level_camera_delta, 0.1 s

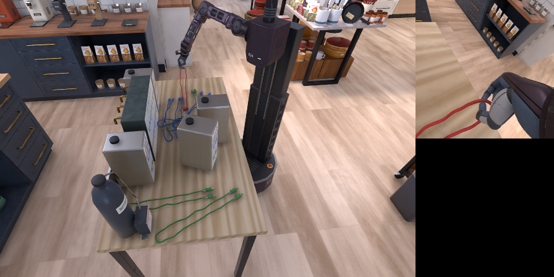R -205 868 1602, 4 94 -35, -50 32 81, 0, tips 14 27 91, 16 41 92, 6 38 53, -9 36 47, -18 35 42. Base. Camera 1830, 0 71 70, 100 0 0

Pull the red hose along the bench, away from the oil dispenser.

R477537517506499503500t501506498i501493496m500500500r500499500l501499501 B500500500
